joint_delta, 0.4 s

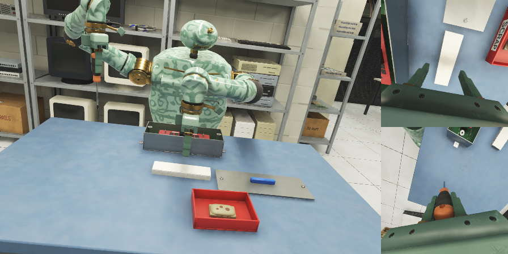R joints 162 61 -113 102 -115 144 -142, 430 -343 275, 1 0 -100, 80 60 1, 31. L joints 110 1 -83 54 134 -124 5, 609 2 94, -2 -1 -100, 100 -3 -2, 72. Torso joints 204. Base. Camera 1376 -26 463, -93 4 -36, 0 99 12

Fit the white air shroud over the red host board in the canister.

R500500500499500500499469 L496488504471481504478500 B500500500
